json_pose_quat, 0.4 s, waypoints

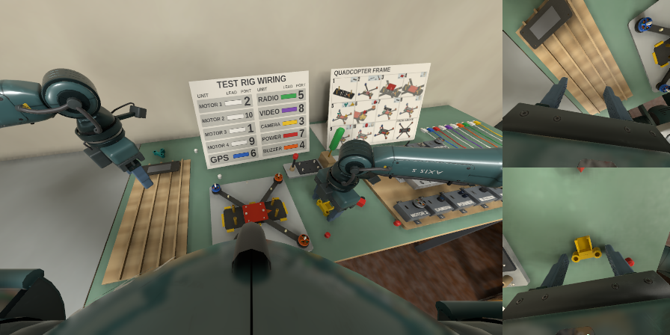R 364 -221 16, 0 0 -100, -95 -31 0, 69. L 376 286 149, 1 0 -100, -58 -81 0, 68. Base. Head 0 48. Camera 108 0 477, 67 0 -74, 0 -100 0
{"right": {"position": [0.364, -0.221, 0.016], "rotation": [0.000, -0.810, 0.586, 0.002], "gripper": 0.069}, "left": {"position": [0.376, 0.286, 0.149], "rotation": [0.001, -0.952, 0.306, -0.004], "gripper": 0.068}, "base": [0.000, 0.000, 0.000], "head": [0.001, 0.837]}

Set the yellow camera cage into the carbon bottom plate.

{"right": {"position": [0.364, -0.221, 0.017], "gripper": 0.026}}
